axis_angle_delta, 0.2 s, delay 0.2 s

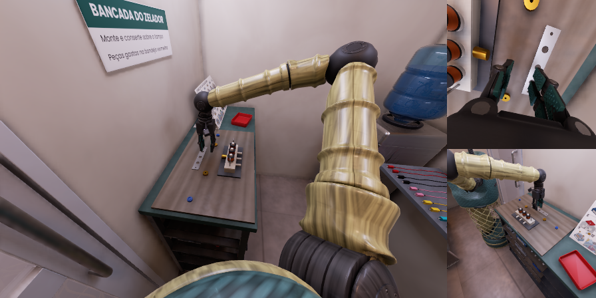R 675 -323 85, 1 1 -100, 69 73 1, 41. Head -34 38. Camera 123 -49 545, 65 -44 -62, -56 -83 0

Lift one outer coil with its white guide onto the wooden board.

position: -3.9 -7.4 4.7; rotation: -0.44 0.90 0.03 0.2
head: 0.1 0.0
